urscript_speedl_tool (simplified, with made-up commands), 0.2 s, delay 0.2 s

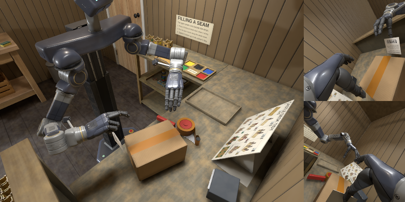R -161 560 468, 65 67 36, 60 -74 28, 96, tips 15 -17 120, 23 106 124, 6 106 125, -10 40 66, -21 39 59. L 61 537 569, -7 93 -37, 16 37 91, 96, tips 15 13 123, 21 -106 124, 4 -106 125, -12 -107 122, -28 -103 103. Base. Camera 862, -2 67 74, 100 3 0

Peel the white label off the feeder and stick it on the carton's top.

right: speedl(in_tool([0.000, 0.000, 0.000, 0.00, 0.00, 0.00]), a=5)
right: rq_move(0)
right: set_thumb([0.000, 0.000, 0.000])
right: set_index([0.000, 0.000, 0.000])
right: set_middle([0.000, 0.000, 0.000])
right: set_ring([0.000, 0.000, 0.000])
right: set_little([0.000, 0.000, 0.000])
left: speedl(in_tool([0.000, 0.000, 0.000, 0.00, 0.00, 0.00]), a=5)
left: rq_move(0)
left: set_thumb([0.000, 0.000, 0.000])
left: set_index([0.000, 0.000, 0.000])
left: set_middle([0.000, 0.000, 0.000])
left: set_ring([0.000, 0.000, 0.000])
left: set_little([0.000, 0.000, 0.000])
set_base([0.000, 0.000, 0.00])
